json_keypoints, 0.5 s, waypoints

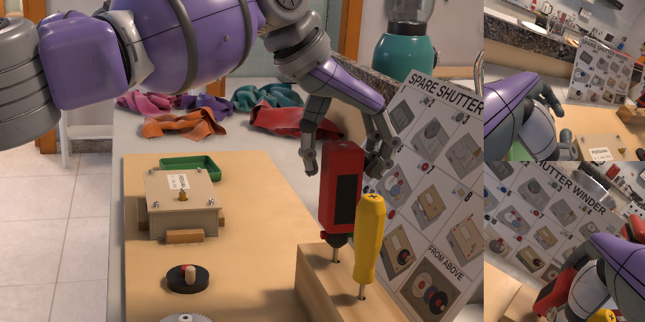R 669 -273 209, 1 -1 -100, 100 -1 1, 56, tips 15 12 124, 21 82 125, 4 83 125, -12 83 122. L 492 231 197, 0 -84 -54, -100 0 0, 11, tips 17 -29 106, 18 -65 108, 6 -43 74, -10 -40 66. Base. Camera 414 -905 445, 19 92 -33, 98 -19 3
{"right": {"points": [668.3, -272.4, 328.6, 631.0, -272.9, 208.4, 707.0, -273.3, 208.9], "thumb": [15.4, 11.5, 123.9], "index": [20.8, 82.4, 125.4], "middle": [3.7, 82.7, 124.9], "ring": [-12.2, 82.9, 121.8]}, "left": {"points": [492.4, 332.3, 261.5, 477.2, 231.2, 196.9, 507.7, 231.2, 196.9], "thumb": [17.3, -28.7, 106.4], "index": [17.7, -64.9, 108.1], "middle": [6.3, -43.5, 74.2], "ring": [-9.8, -40.2, 65.8]}, "base": [0.0, 0.0, 0.000]}

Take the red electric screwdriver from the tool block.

{"right": {"points": [668.2, -272.6, 314.6, 635.6, -272.9, 194.4, 702.4, -273.2, 194.9], "thumb": [15.4, 16.3, 123.9], "index": [20.8, 77.1, 125.4], "middle": [3.7, 77.7, 124.9], "ring": [-12.2, 77.7, 121.8]}, "left": {"points": [492.5, 332.4, 261.5, 477.1, 231.3, 196.8, 507.8, 231.3, 196.9], "thumb": [17.3, -28.5, 106.5], "index": [17.7, -64.8, 108.0], "middle": [6.2, -43.5, 73.6], "ring": [-9.8, -40.1, 65.7]}, "base": [-0.2, 0.0, 0.000]}
